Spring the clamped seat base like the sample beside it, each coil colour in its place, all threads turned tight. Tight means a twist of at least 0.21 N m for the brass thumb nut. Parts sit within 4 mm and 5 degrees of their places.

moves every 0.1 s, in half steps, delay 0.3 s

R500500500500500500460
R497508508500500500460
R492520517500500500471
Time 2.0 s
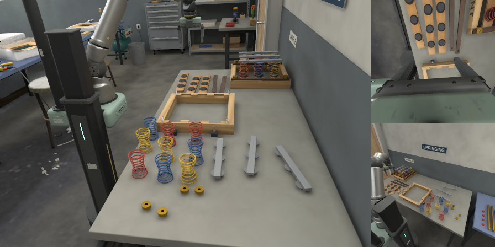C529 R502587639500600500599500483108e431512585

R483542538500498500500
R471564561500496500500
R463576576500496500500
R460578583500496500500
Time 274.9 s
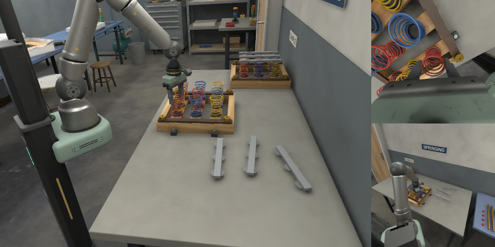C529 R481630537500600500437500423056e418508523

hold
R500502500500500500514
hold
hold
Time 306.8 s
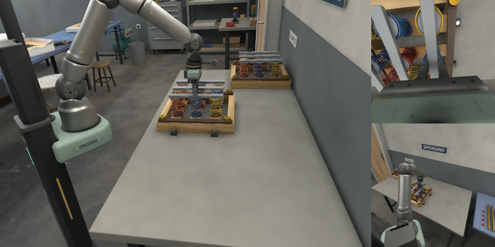C529 R503623533499600501484501401037e430513519

R492492501
R477478503
R457456506
R436432511
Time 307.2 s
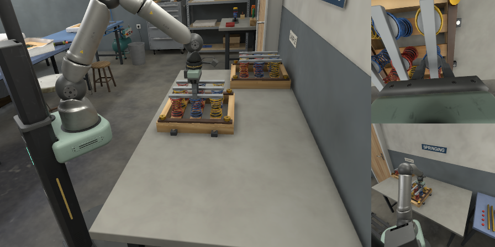C529 R503622533499600501484501401039e429513519

R428412512
R434406511
R455422506500500500540
R475446505500500500540
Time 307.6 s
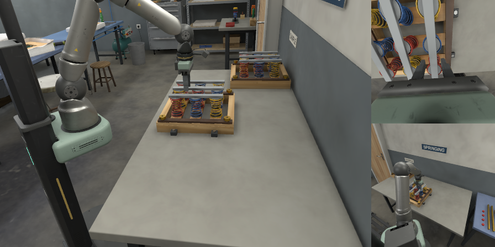C529 R490608535500600501484501401039e414505516

R490470503500500502540
hold
R500498500
hold
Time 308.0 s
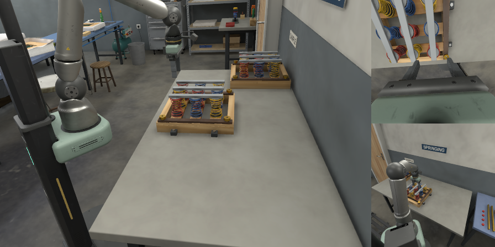C529 R483596536500600501484501401079e403502513

hold
hold
hold
hold
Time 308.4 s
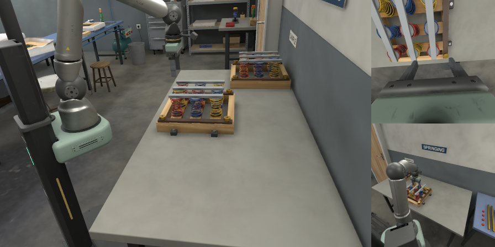C529 R483595536499600501484501401080e403502513

hold
hold
hold
hold
